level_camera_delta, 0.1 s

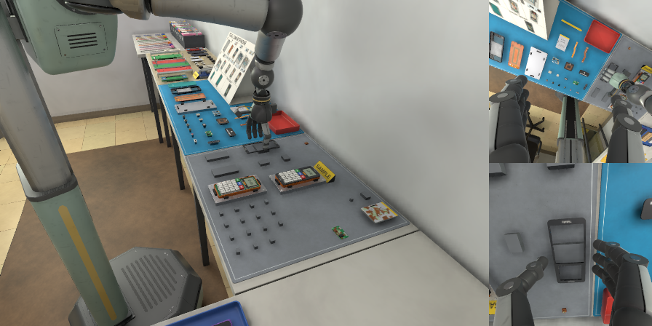R 58 518 920, 0 100 1, -36 -1 93, 72, tips 0 -46 145, 23 44 147, 0 44 147, -23 43 147. L -59 127 1158, 0 100 0, 65 0 -76, 126, tips 0 76 145, 23 -74 147, 0 -74 147, -23 -74 147. Base. Camera 557, 0 56 83, 100 0 0

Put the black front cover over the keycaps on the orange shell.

R501503500500500500501t500500500i500500500m500501500r500500500 L500500500500500500500 B500500500
